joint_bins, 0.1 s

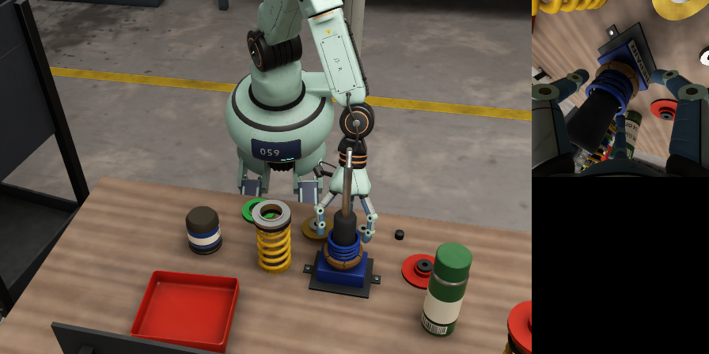R joints -29 21 117 -62 23 -28, 457 188 122, 42 -8 -90, -32 92 -22, 97, tips 0 -57 147, 49 28 147, -48 28 147. Torso joints 166. Base. Camera 1410 129 1097, -75 -9 -65, -8 100 -4

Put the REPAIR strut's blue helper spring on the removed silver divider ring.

128 129 127 128 128 128 179 128 128 128 128 128 128 128 128 128 128 128 128 128
